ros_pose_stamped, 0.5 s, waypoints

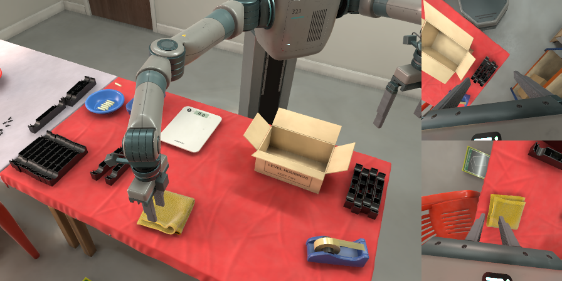R 635 -709 104, -4 2 -100, -80 60 4, 40. L 660 -3 267, 0 0 -100, 0 100 0, 128. Camera 1206 -745 898, -68 23 -69, 31 95 0
right_pose: {position: {x: 0.6350, y: -0.7089, z: 0.1035}, orientation: {x: 0.448, y: -0.894, z: -0.019, w: 0.012}}
right_gripper: {position: 0.0400}
left_pose: {position: {x: 0.6600, y: -0.0027, z: 0.2669}, orientation: {x: 0.000, y: -1.000, z: -0.001, w: 0.001}}
left_gripper: {position: 0.1280}

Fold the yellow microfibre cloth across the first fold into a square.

right_pose: {position: {x: 0.6306, y: -0.6875, z: 0.1163}, orientation: {x: 0.440, y: -0.898, z: -0.001, w: 0.000}}
left_pose: {position: {x: 0.6596, y: -0.0031, z: 0.2672}, orientation: {x: 0.000, y: -1.000, z: -0.001, w: 0.001}}
